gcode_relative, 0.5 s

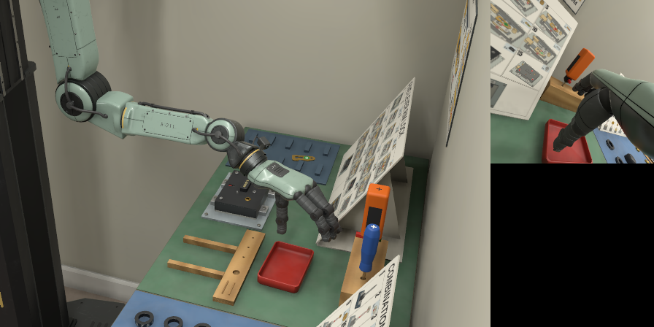R 634 -154 92, 37 -21 -90, 80 -43 43, 115, tips 19 -13 148, 27 125 149, 5 126 150, -16 126 145. Base. Camera 631 -1249 899, -10 85 -52, 99 14 4

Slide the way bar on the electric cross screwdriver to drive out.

G91 G1 X21.7 Y0.8 Z-15.2 A0.1 B0.0 C-0.1 S115.2
